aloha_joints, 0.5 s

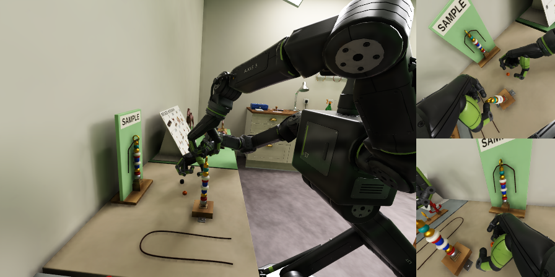R joints 42 44 -43 108 67 -49 56, 509 -69 76, -8 77 -63, 99 10 0, 25, tips 16 19 107, 16 75 108, 6 44 74, -10 40 66, -22 39 60. L joints 137 16 -125 97 116 -59 55, 462 33 195, -27 6 -96, -94 20 27, 5, tips 18 -33 106, 18 -61 108, 6 -44 74, -10 -41 66, -21 -39 60. Torso joints 296. Base. Camera 494 584 408, -6 -96 -26, -100 4 6
[2.383, 0.287, -2.178, 1.701, 2.019, -1.022, 0.964, 0.05, 0.018, -0.033, 0.106, 0.018, -0.061, 0.108, 0.006, -0.044, 0.074, -0.010, -0.041, 0.066, -0.021, -0.039, 0.060, 0.736, 0.760, -0.743, 1.893, 1.174, -0.851, 0.985, 0.26, 0.016, 0.019, 0.107, 0.016, 0.075, 0.108, 0.006, 0.044, 0.074, -0.010, 0.040, 0.066, -0.022, 0.039, 0.060, 0.296, 0.000, 0.000, 0.000]

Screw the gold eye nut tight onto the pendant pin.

[2.350, 0.284, -2.196, 1.733, 1.972, -0.977, 0.993, 0.00, 0.018, -0.038, 0.106, 0.019, -0.055, 0.108, 0.006, -0.044, 0.074, -0.010, -0.041, 0.066, -0.021, -0.039, 0.059, 0.736, 0.761, -0.742, 1.894, 1.173, -0.851, 0.985, 0.26, 0.016, 0.019, 0.107, 0.016, 0.075, 0.108, 0.006, 0.044, 0.074, -0.010, 0.040, 0.066, -0.022, 0.039, 0.060, 0.296, 0.000, 0.000, 0.000]
